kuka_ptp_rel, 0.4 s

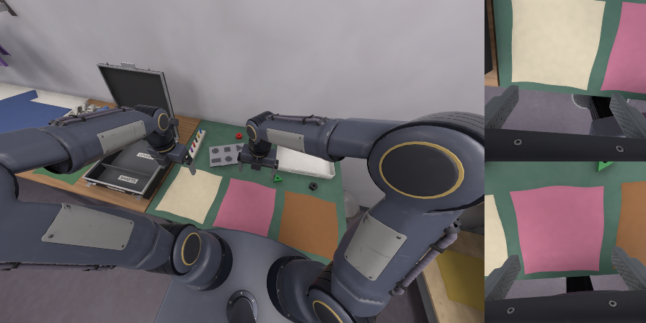R joints -46 36 -5 98 -14 61 49, 376 46 1052, 0 0 -100, 0 -100 0, 110. L joints 8 -6 -5 120 -23 63 -3, 306 326 1077, 0 0 -100, 0 -100 0, 110. Torso joints 573. Base. Head 14 54. Camera 45 19 1576, 56 14 -81, 24 -97 0

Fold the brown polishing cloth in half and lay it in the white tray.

R: PTP_REL {A1 -0.31, A2 -0.32, A3 0.01, A4 0.40, A5 -0.07, A6 -0.09, A7 0.34}
L: PTP_REL {A1 0.05, A2 -0.47, A3 -0.08, A4 0.34, A5 -0.01, A6 -0.05, A7 -0.16}
SET_base({forward 48.8, left 1.1, turn_left 0.10})
